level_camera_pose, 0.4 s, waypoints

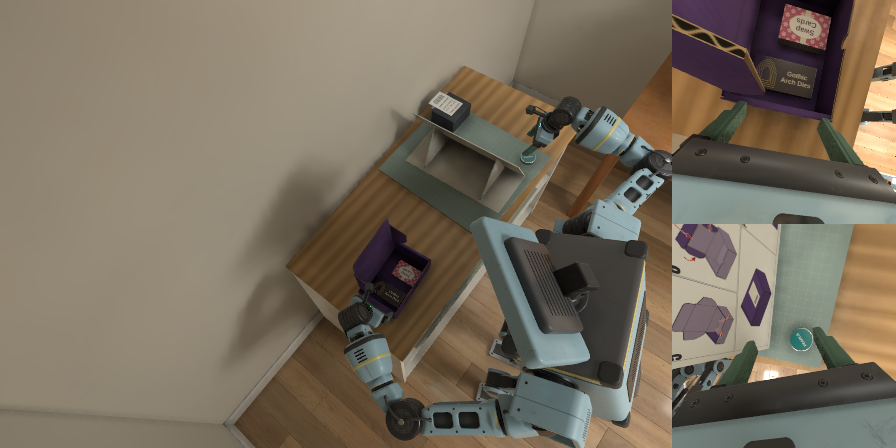R 482 1417 960, -32 94 12, 35 0 94, 78. L -97 1484 400, 27 88 38, 81 0 -58, 100. Base. Camera 1562, -14 89 43, 99 16 0
R621854490468594512535500594078 L476871350527588538581500442100 B500500500

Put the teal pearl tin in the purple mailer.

R624873493468594512535500594078 L476873350526589537582500442100
